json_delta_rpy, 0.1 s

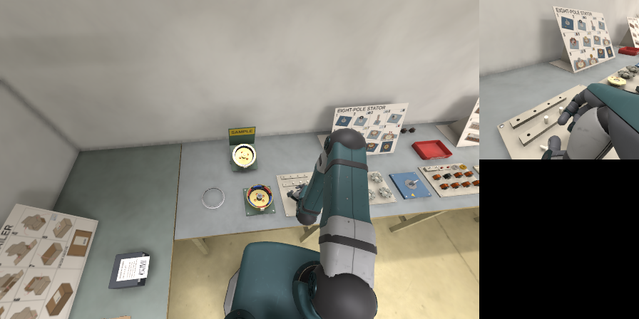R 507 29 857, 43 47 -77, 76 -65 3, 11, tips 17 28 106, 18 64 108, 6 44 73. Base. Head 14 55. Camera 10 190 1758, 56 14 -82, 24 -97 0

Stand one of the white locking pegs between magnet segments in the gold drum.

{"arm": {"position": {"x": 0.4, "y": 0.6, "z": -0.9}, "rotation": {"roll": 0.2, "pitch": 0.1, "yaw": 0.0}, "middle": {"middle_x": 0.0, "middle_y": 0.2, "middle_z": 0.9}}}
